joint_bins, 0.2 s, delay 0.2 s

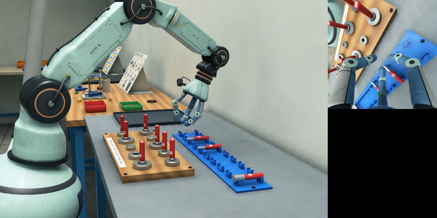R joints -15 32 81 4 85 13, 418 140 73, -47 -1 -88, 88 1 -47, 31, tips 0 -24 146, 20 12 147, -21 12 146. Torso joints 243. Base. Camera 7 -1081 380, 27 94 -20, 96 -27 0

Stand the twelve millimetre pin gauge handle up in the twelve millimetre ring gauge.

133 154 88 128 158 125 55 128 128 128 128 128 128 128 128 128 128 128 128 128
